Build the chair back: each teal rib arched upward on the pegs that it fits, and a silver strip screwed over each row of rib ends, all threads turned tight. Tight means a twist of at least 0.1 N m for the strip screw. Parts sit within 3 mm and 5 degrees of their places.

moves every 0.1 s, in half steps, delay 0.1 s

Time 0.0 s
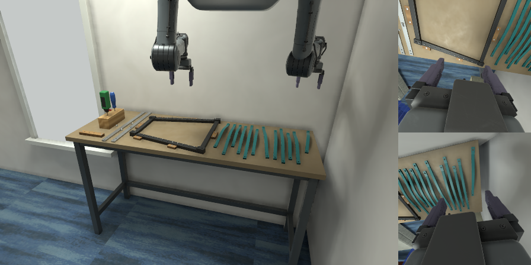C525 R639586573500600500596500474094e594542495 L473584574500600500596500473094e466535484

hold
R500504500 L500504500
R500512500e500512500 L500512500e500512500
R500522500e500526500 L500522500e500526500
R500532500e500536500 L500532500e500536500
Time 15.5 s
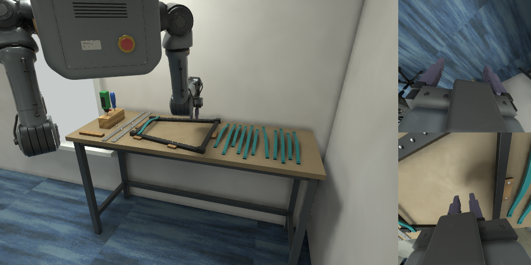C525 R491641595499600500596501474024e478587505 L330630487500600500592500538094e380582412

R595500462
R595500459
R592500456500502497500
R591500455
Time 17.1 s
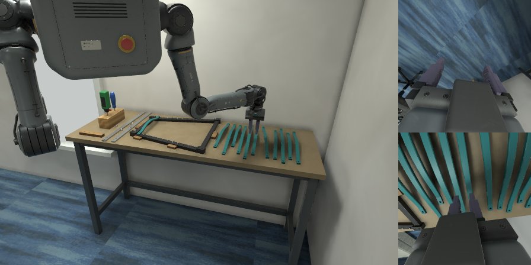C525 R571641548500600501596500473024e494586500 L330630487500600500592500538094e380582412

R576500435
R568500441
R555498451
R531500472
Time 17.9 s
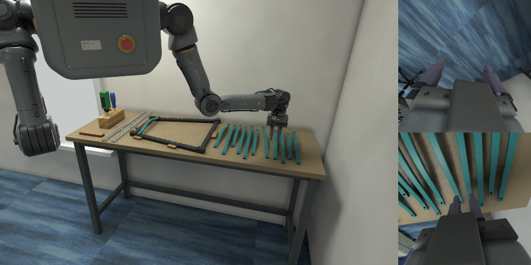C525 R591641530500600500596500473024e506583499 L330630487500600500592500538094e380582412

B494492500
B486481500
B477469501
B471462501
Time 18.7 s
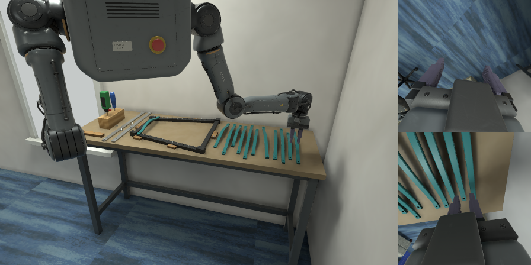C525 R617641524501600500596499473024e531583492 L356631480500600500592500538094e405582405

hold
hold
hold
hold
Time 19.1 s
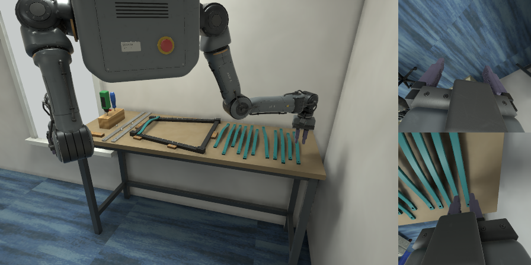C525 R620642523500600500596500473024e535583492 L359630480500600500592500538094e409582404

hold
hold
R500502506
R508508528
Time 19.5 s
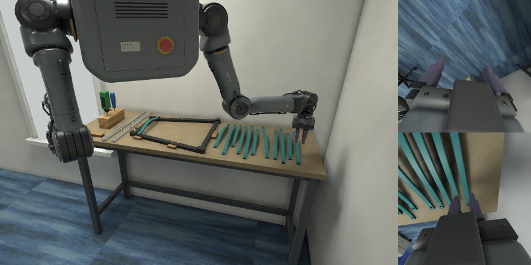C525 R620641523500600500596500473024e535583492 L359630480500600500592500538094e409582404

R518514558
R524520578
R524524583
R521532578
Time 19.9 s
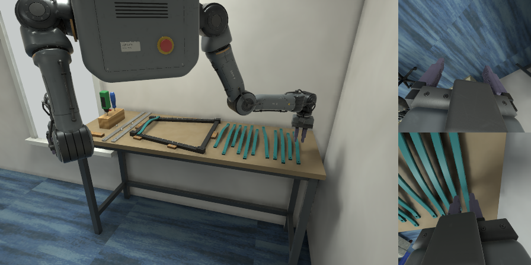C525 R623645534500600500596500473024e542579496 L359630479500600500592500538094e409582404

R520540565
R511544537
R503544511
R499530499
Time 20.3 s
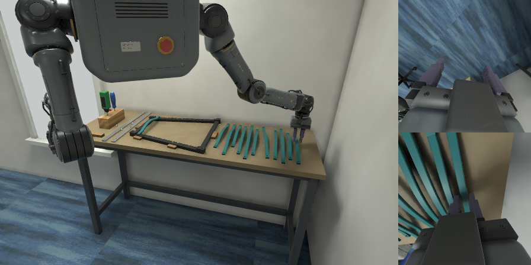C525 R628653548500600500596500473024e552570505 L359630480500600500592500538094e409582404

R500510500
hold
R500500500500500500477
hold
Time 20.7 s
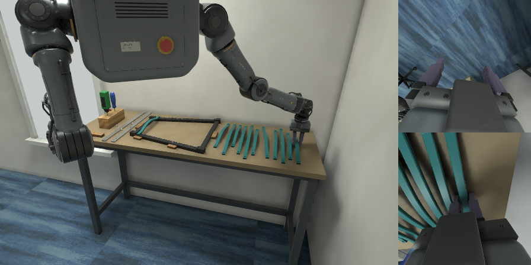C525 R628657548500600500596500473024e554569506 L359630480500600500592500538094e409582404

hold
hold
hold
hold
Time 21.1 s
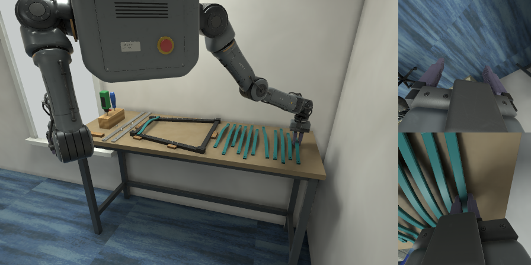C525 R627657548500600500596500473017e554569506 L359630479500600500592500538094e409582404

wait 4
R499498501
hold
hold
hold
R500462500
R493428501
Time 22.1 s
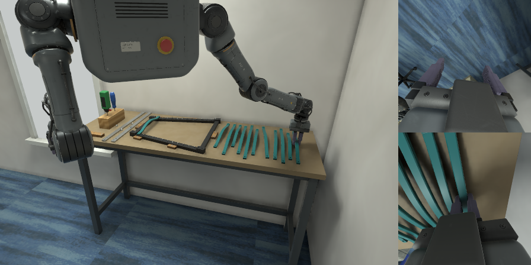C525 R627657548500600500596500473017e553569506 L359630479500600500592500538094e409582404

R466430511
R435448525
R412472537
R402492541
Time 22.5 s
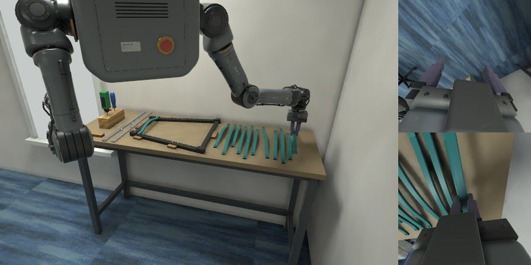C525 R620642551501600500596499473017e543577503 L359630479500600500592500538094e409582404

R398500539
R398502539
R400502541
R401500542
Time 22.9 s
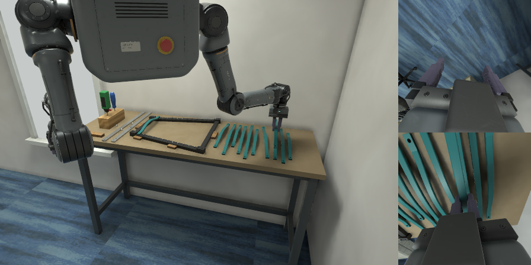C525 R598641560501600500596499473017e529583501 L359630479500600500592500538094e409582404

R400500541
R398500539
R400500538
R398500537
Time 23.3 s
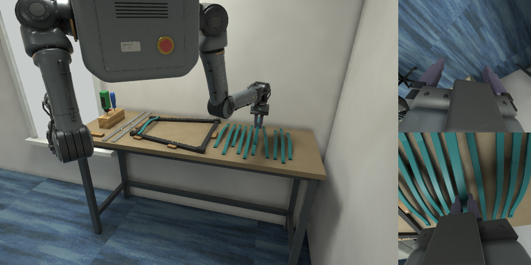C525 R575641569501600500596499473017e519586498 L359630479500600500592500538094e409582404

R398500534
R397502529
R397500524
R395500520
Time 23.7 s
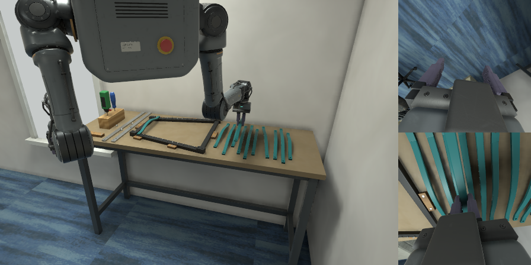C525 R552642577501600500596499473017e513587495 L359630479500600500592500538094e409582404

R395500517
R394500513
R393500508
R393500505
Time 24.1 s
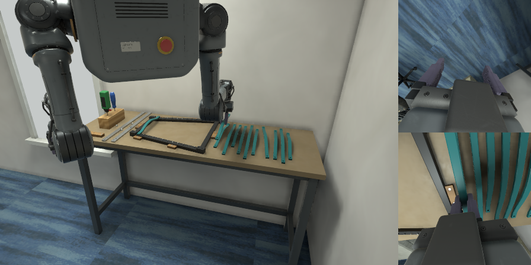C525 R529642581501600500596499473017e509588492 L359630479500600500592500538094e409582404

R393498500
R394498496
R394500490
R394500484
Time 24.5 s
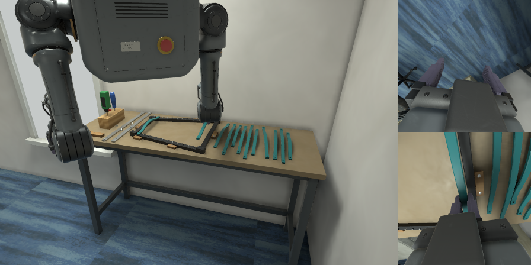C525 R504641581501600500596499473017e507588491 L359630479500600500592500538094e409582404

R394500481
R397500479
R404500477
R417500476
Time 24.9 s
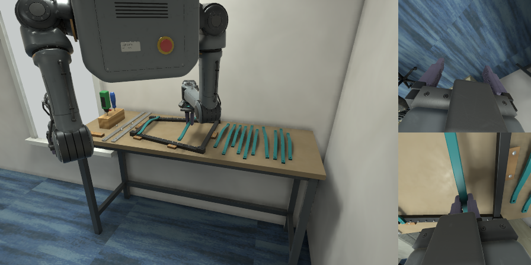C525 R481642577501600500596499473017e505589491 L359630479500600500592500538094e409582404

R446500483
R476500493
hold
hold
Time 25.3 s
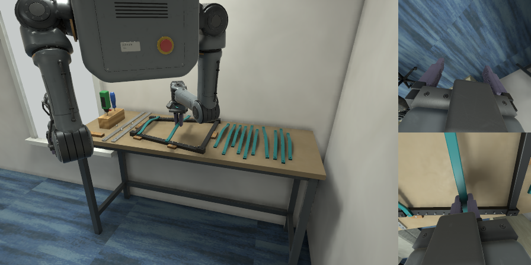C525 R468642573501600500596500473017e504588491 L359630479500600500592500538094e409582404

R500498500
hold
R501502504
R507510530
R514520557
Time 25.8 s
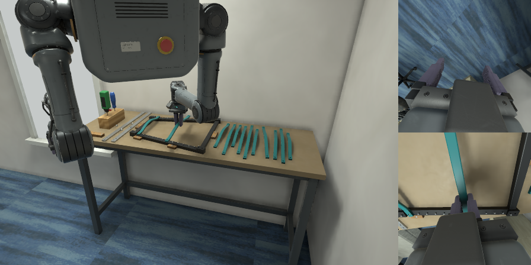C525 R468642574500600500596500473017e503588491 L359630479500600500592500538094e409582404

R517522571
R517524568
R513526547
R508528525
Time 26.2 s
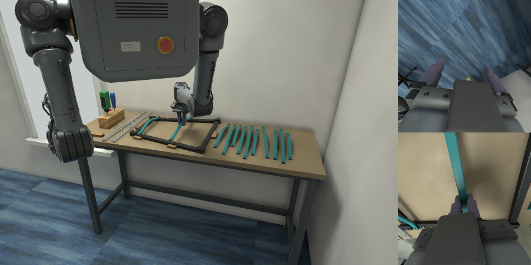C525 R472648589500600500596500473017e498586502 L359630480500600500592500538094e409582404

R504524510
R500518503
R500510500
hold
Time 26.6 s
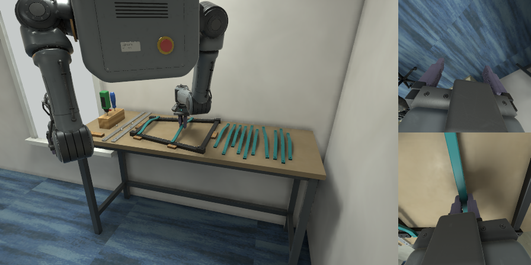C525 R472652591500600500596500473017e496585505 L359630479500600500592500538094e409582404

hold
R500502500500500500510
R500502500500500500507
hold
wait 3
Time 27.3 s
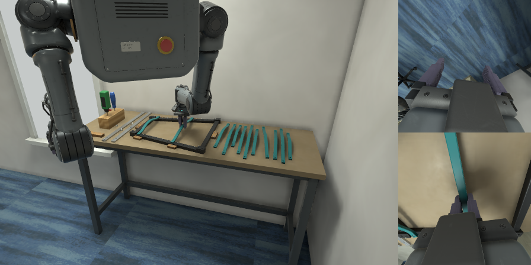C525 R472653591500600500596500473023e496585505 L359630479500600500592500538094e409582404

hold
hold
R503466500
R511434500
R547444502
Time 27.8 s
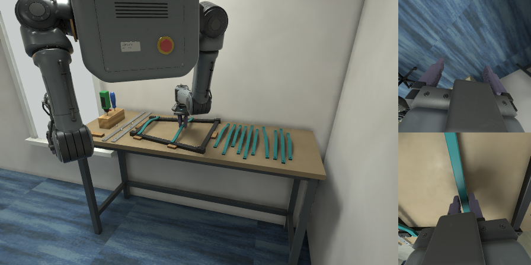C525 R473650591500600500596500473024e496585505 L359630479500600500592500538094e409582404

R581472502
R599490500
R602496500
R602500500
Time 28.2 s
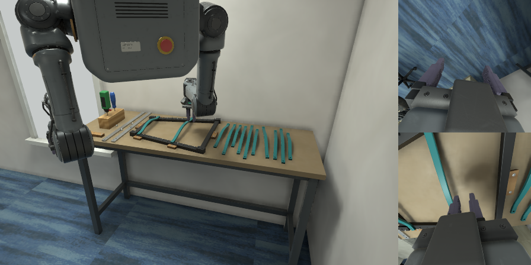C525 R488641591500600500596500473024e502586502 L359630479500600500592500538094e409582404

R602500500
R600500499
R600500493
R600500487
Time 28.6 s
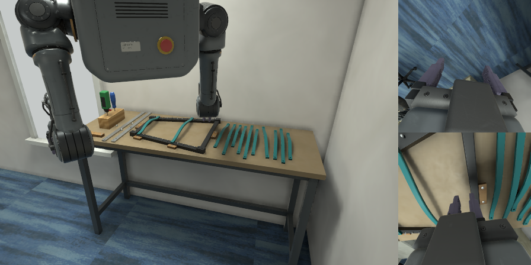C525 R511641591500600500596500473024e506587501 L359630479500600500592500538094e409582404

R600500482
R599500475
R596500469
R595500465500500500500
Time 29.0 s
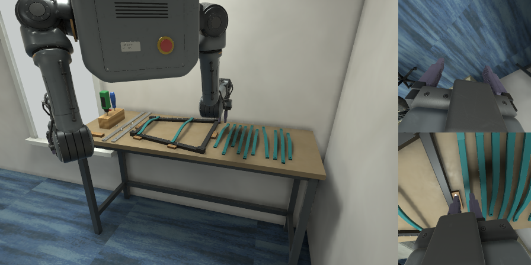C525 R533641587500600500596500473024e510587499 L359630480500600500592500538094e409582404

R593500463
R591500461
R591500458
R591500455
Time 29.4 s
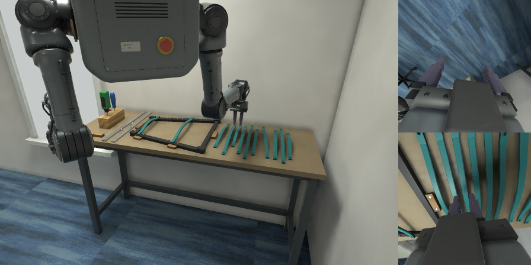C525 R554641578499600500596501473024e513587497 L359630480500600500592500538094e409582404

R589500454
R589500451
R588500449
R586500448
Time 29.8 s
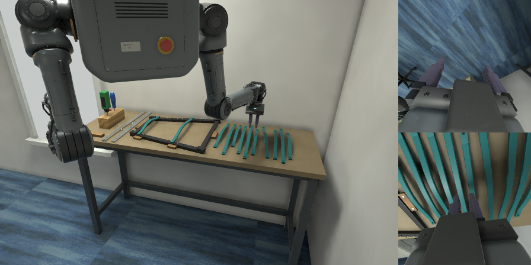C525 R574641567499600500596501473024e517587497 L359630479500600500592500538094e409582404

R586500448
R586500445
R585500444
R585500444
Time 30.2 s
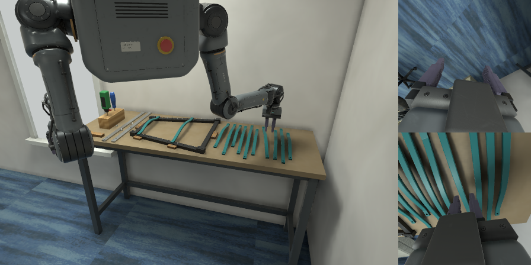C525 R594641555499600500596501474024e524585497 L359630479500600500592500538094e409582404

R582500444
R574498449
R559498458
R534500477
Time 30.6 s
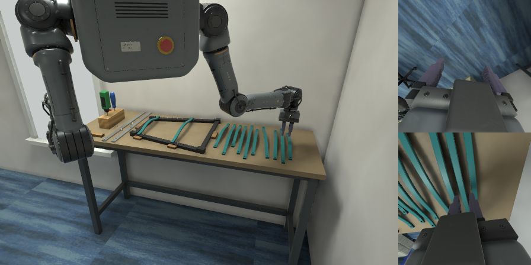C525 R611641543499600500596501474024e533582497 L359630479500600500592500538094e409582404

R510500493
hold
hold
R506518520
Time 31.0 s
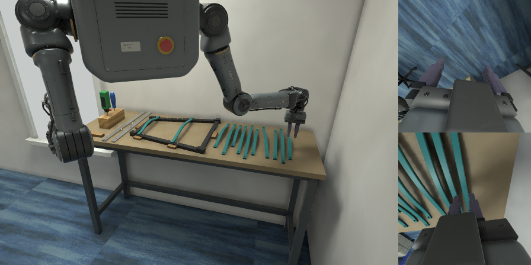C525 R616641540500600500596500473024e536581497 L359630480500600500592500538094e409582404

R513536541
R511546548
R510550544
R506550525
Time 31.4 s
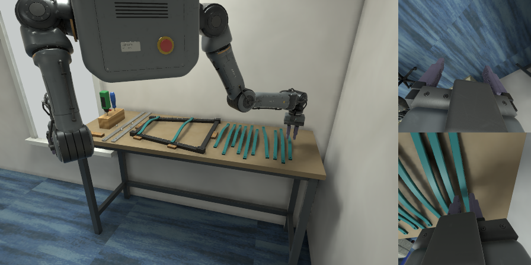C525 R618648547500600500596500473024e541578501 L359630480500600500592500538094e409582404

R503540508
R500524500
hold
hold
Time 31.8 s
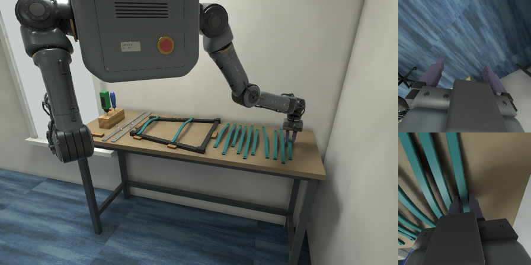C525 R619657550500600500596500473024e546575504 L359630479500600500592500538094e409582404

R500498500500500500477
hold
hold
hold
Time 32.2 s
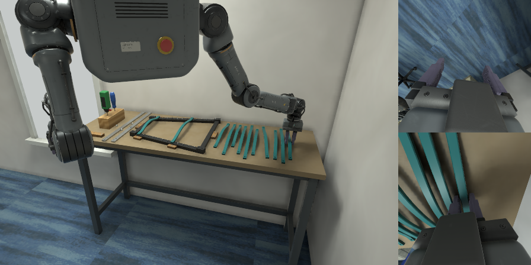C525 R619657550500600500596500473024e545575504 L359630479500600500592500538094e409582404

hold
hold
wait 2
R500466500
R496432501
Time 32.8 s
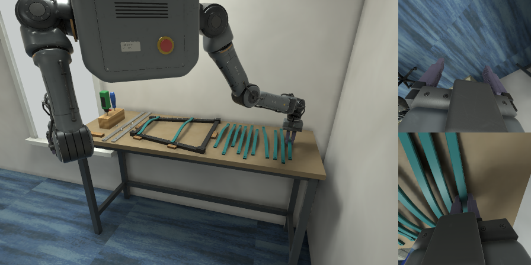C525 R619657550500600500596500473017e545575504 L359630479500600500592500538094e409582404

R470430507
R439446513
R414470518
R401492520
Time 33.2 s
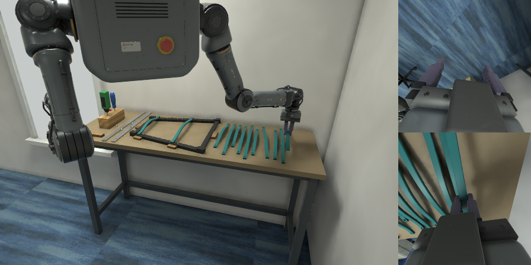C525 R612643552500600500596500473017e537580501 L359630480500600500592500538094e409582404

R397500521
R398500522
R398500522
R400502521
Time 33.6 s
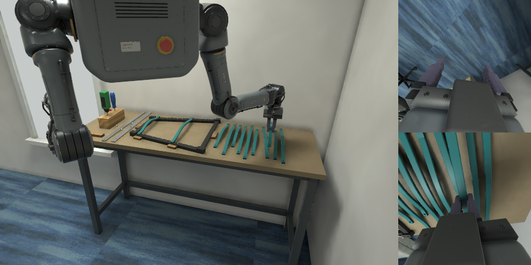C525 R590641557500600500596500473017e522586496 L359630479500600500592500538094e409582404

R400502521
R400500521
R400500521
R400500521
